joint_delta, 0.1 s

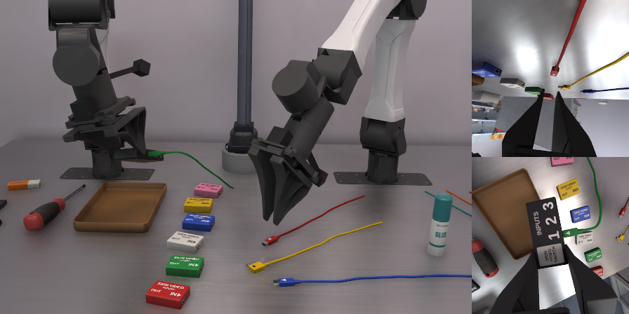R joints 15 5 97 78 77 27, 294 -178 139, -6 21 -98, 22 96 19, 43. L joints 39 -2 133 4 87 -3, 346 62 46, 51 -48 -72, 68 73 0, 19. Camera 1056 42 396, -94 -5 -33, -6 100 0

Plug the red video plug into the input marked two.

R500500500500500500490 L499506503495500500509
